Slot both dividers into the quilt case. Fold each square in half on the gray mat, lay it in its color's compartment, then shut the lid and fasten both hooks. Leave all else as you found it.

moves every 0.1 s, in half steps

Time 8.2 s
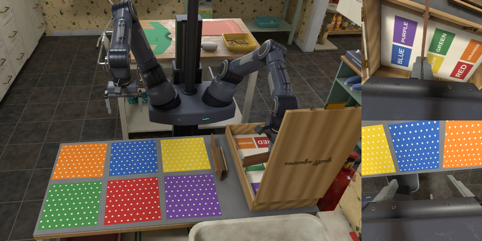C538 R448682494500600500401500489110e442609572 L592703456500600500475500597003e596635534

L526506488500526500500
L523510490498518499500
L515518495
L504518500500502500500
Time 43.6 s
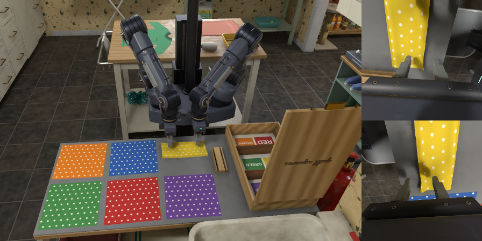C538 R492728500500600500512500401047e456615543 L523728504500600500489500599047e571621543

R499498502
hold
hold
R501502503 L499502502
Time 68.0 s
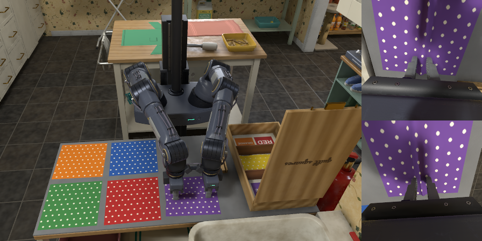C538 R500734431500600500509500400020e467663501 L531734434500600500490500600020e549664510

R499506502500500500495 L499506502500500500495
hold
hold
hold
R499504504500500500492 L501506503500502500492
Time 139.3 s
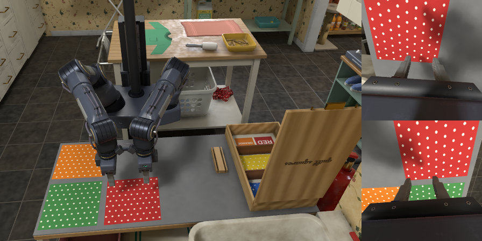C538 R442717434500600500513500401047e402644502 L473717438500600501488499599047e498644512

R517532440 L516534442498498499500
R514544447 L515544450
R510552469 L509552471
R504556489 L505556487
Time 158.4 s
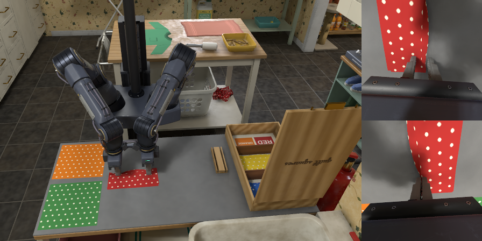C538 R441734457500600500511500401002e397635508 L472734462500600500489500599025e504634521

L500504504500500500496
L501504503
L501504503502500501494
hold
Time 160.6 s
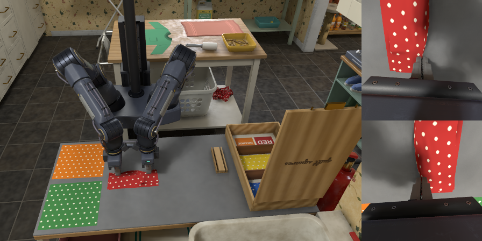C538 R441733457500600501511500401002e397635508 L472734461500600500489500599002e504635520

R500472500 L501474498
R500462500 L500458500
R502452501 L502446501
R506442502 L506438502
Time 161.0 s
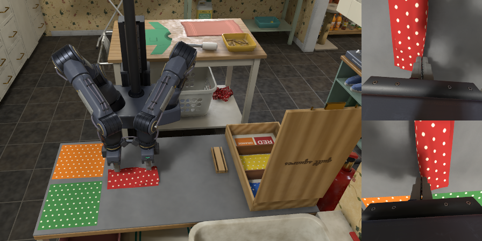C538 R441726456500600500511500401002e396632510 L472726460500600500489500599002e505632522

R512436507496500500500 L511434504498500499500
R517432511494500500500 L516432508496500499500
R521432517494500500500 L520432516494500498500
R524434520494500500500 L524434520494500500500
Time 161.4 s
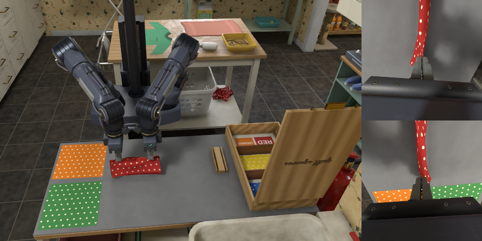C538 R445712458501600497511497401002e396627516 L475712461500600497489503599002e508626529

R531440527494500500500 L531438527492500499500
R537448533494500500500 L537446533492500499500
R541458537492500499500 L541458537494500500500
R546464541492500499500 L546466541494500500500
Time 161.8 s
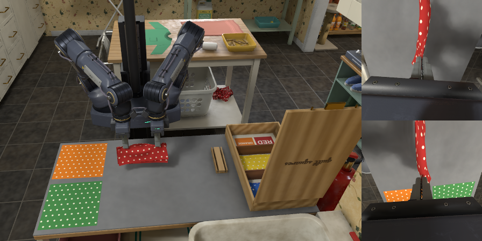C538 R452701464501600492511492401002e397622522 L483701467501600491489509599002e513618541

R549472546492500499500 L551472547492500499500
R551474547492500499500 L551474547493500497500
R547476546492500499500 L547476546494500498500
R544478542494500498500 L544478542494500500500
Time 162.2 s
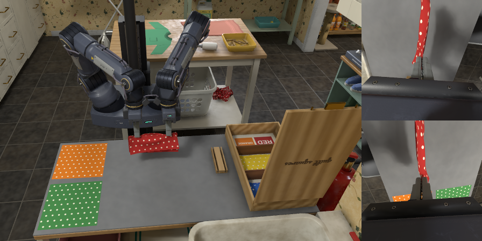C538 R463695474501599486511486402002e401618528 L493695477502599486489514598002e519613555

R538482536496500499500 L539482538
R531486531496500499500 L531484531496500499500
R520490520 L520488520
R511492515498500499500 L512492513
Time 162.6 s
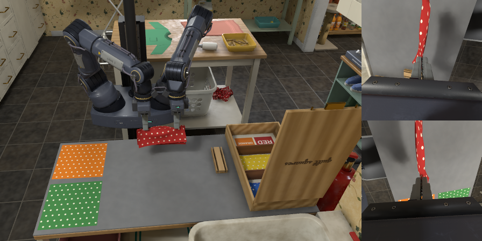C538 R470692480502599483511483402002e404616530 L500692483502598483489517598002e522611565

R504496506 L506496507
R501498503
hold
hold
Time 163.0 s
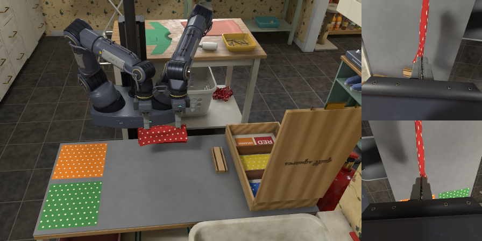C538 R470692481502599483511483402002e404616531 L501692484502599483489517598002e522611566

hold
hold
R497498503 L495500502
hold
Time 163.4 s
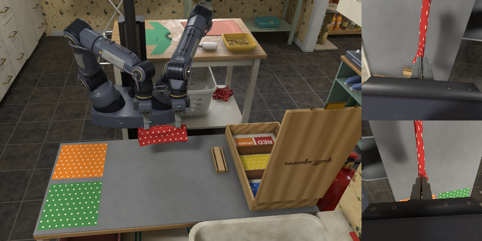C538 R470692481502599483511483402002e404616531 L501692484502599483489517598002e522611565

hold
R497500501 L499498502
hold
hold
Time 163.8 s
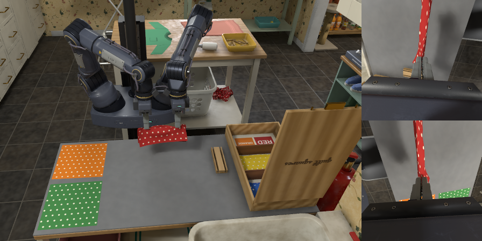C538 R470692481502599483511483402002e404616531 L501692484502599483489517598002e522611565

R499498502
hold
hold
hold
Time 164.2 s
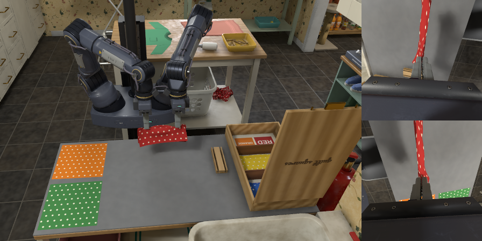C538 R470692481502599483511483402002e404616531 L501692484502599483489517598002e522611565

hold
hold
B500502500
B500510500
B500521500
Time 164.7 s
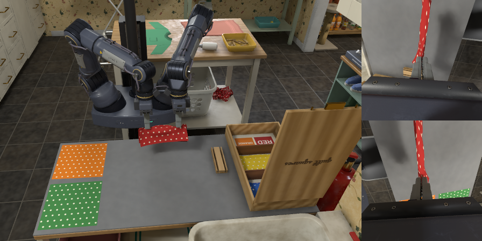C538 R471692481503599483511483402002e405616531 L502692484502599483489517598002e524611566

R506498502497500501500 B500533500
B500543500
R501500503 B499553499
R503500503 B499559499
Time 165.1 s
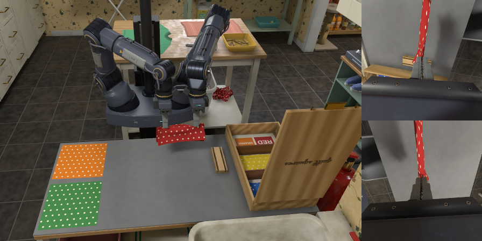C538 R492692483502598482511482402002e423616533 L523692486502599483489517598002e541611568

B499564499
B500567500
B500568500
B500564500
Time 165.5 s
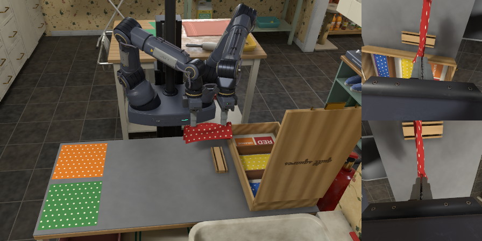C538 R520692486502598482511482402002e450616536 L551692489502599483489517598002e568611571

B499560499
B499554499
B500545500
B500536500
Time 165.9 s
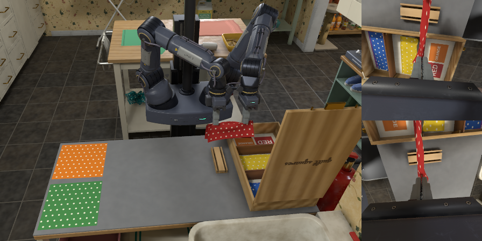C538 R539692489502598482510482402002e473616539 L570692492502599483490517598002e591611573

B500524500
B500512500
hold
hold
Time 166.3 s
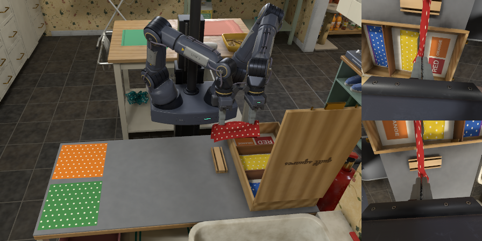C538 R545692489502598482510482402002e479616540 L576692492502599483490517598002e598611574

hold
hold
R499498502 L499498502
hold
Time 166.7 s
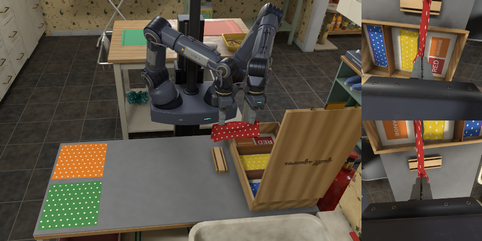C538 R545692489502598482511482402002e479616540 L576692492502599483489517598002e598611574

R501498503 L501498503
R510500506 L510500506
R522500510502500501500 L521500512502500501500
R532500517 L532498517
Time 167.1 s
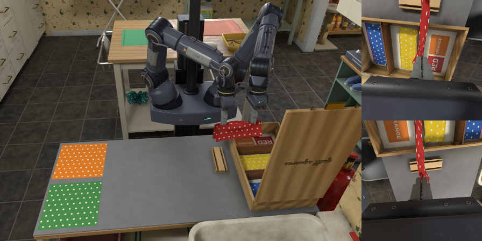C538 R549692490502599483511483402002e481617539 L579692494502599484489516598002e598611575

R542500520503500499500 L544498519502500501500
R549498523503500499500 L550500521503500499500
R552500522504500501500 L551500524504500500500
R552500522504498501500 L551500524
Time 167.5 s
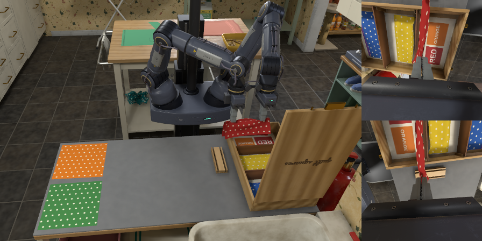C538 R559692495501599486511486402002e489619538 L590692498501599486490514598002e600610580

R550500521 L552498522504498501500
R551500524503500499500 L551498524
R552504522504500500500 L549504523504500500500
R550512521 L548514520
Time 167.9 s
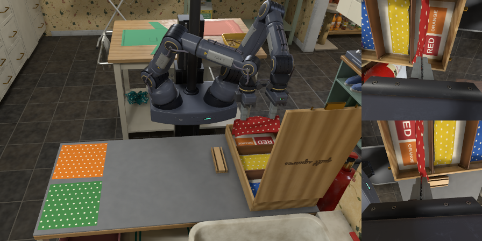C538 R571693499501599489511489401002e498622537 L601693503501599489489511599002e601610584

R537526514503500499500 L537526514503500499500
R521542506 L522540509
R508550497 L508550497
R501554487496500500500 L502552488496500499500
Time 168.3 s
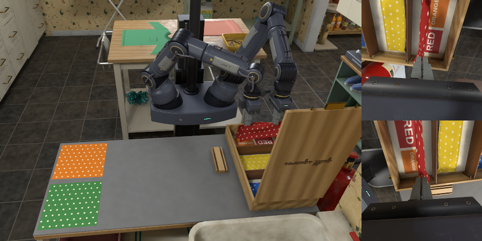C538 R575702499501599489511489401002e504626536 L606702503501599489489511599002e602611581

R500546477492500499500 L502546479492500499500
R501536468488500498500 L501536468487500499500
R500526466486500497500 L500526466487500499500
R501516475488500498500 L501516475490500498500
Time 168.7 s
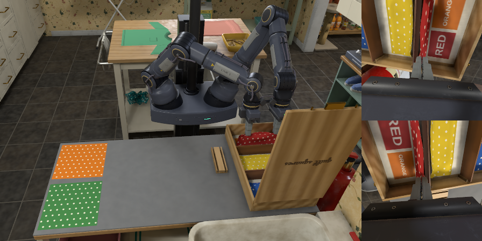C538 R576709493502598482511482402002e506629534 L607709497501598483489517598002e603613575

R499508485 L499508485493500497500
R498502493496500500500
hold
R499498504
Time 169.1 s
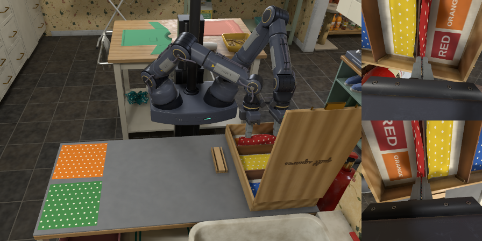C538 R576711491502598479511479403002e506629534 L607711495502598480489521597002e603613574

hold
hold
hold
hold
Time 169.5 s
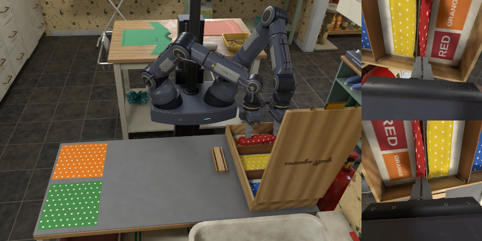C538 R576711491502598479511479403002e506629534 L607711495502598480489521597002e603613574

hold
hold
hold
hold
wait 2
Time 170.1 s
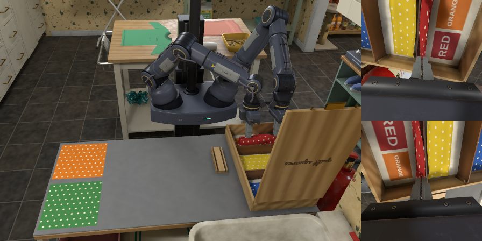C538 R576711491502598479511479403002e506629534 L607711495502598480489521597002e603613574

hold
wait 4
R497500507 L498498506
R497500514502500501500 L497500514
R496500522 L496502522502500501500
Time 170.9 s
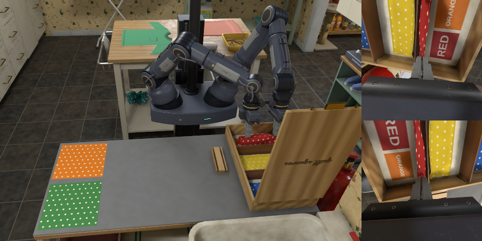C538 R576711493502598480511480403002e506629534 L607711496502598480489521597002e603613575

R496502528503500499500 L495502530504498501500
R493506534504500500500 L495504535
R493508536 L495508536504500500500
R495510536504500500500 L495510536
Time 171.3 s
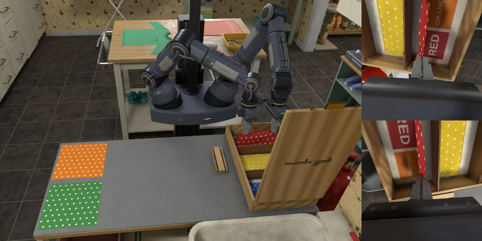C538 R575712500502598482511482402002e505627536 L606713503502598483489518598002e603612579

R495512536504500500500 L495512536504500500500
R493516534506500502500 L495514535506500500500
R496518533504500501500 L494518532
R495522530504500500500 L495522530504500501500
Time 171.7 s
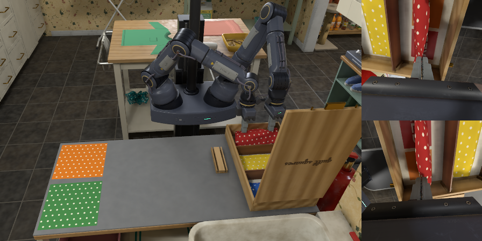C538 R574716507501599486511486402002e505626537 L605716510502599486489515598002e603611581

R494522528504500500500 L496524528504500501500
R494526526504500500500 L494526526506500500500
R495530524504500500500 L494528521
R497530518504500500500 L495530518504500500500
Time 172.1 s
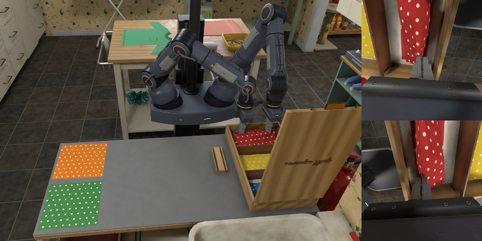C538 R574722512501599489511489401002e506627537 L604722515501599489489511599002e603612580

R497530514504500500500 L496532516504500500500
R496530511504500501500 L498530512504500500500
R496528509504500501500 L498526510504500501500
R498522506 L498520506
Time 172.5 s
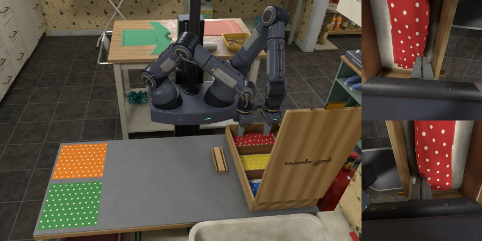C538 R574729514501600492511492401002e508629535 L604729517500600492489508599002e604613576

R499514504503500499500 L497514503502500501500
L497506503
hold
hold
hold
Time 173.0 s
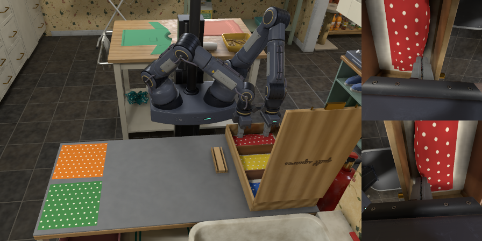C538 R574730514501600493511493401002e508630534 L604730517500600493489507599002e605614574

R497500501
hold
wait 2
R500498496500500500511 L500498496500500500511
R499496491500500500518 L499498491500500500518
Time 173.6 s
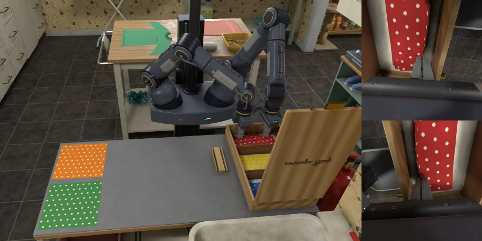C538 R574730513501600493511493401002e509630534 L604730516500600493489507599002e605614574

R499498491 L500498489
R498498493 L498496493
L499496497
L498498499
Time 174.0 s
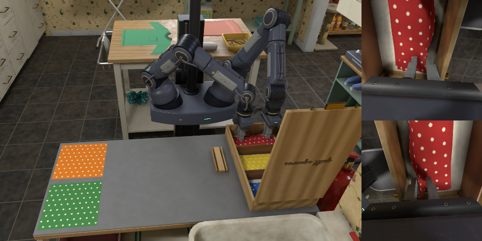C538 R574730511501600493511493401020e509631533 L604730515500600493489507599020e605614573

hold
hold
hold
R499486502 L499486502
R499470502 L499470504
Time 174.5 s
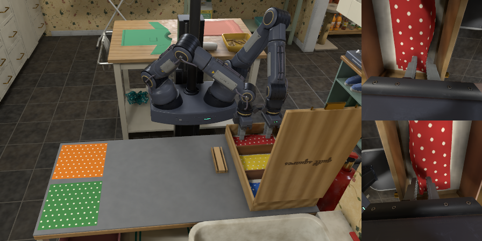C538 R574728511501600493511493401020e508630534 L605728515500600493489507599020e605614573

R499450504 L497450503501500498500
R495436502502500501503 L496436500503500499503
R489426496504500501500 L491426496504500500500
R480426490506500500508 L479426492506500500507
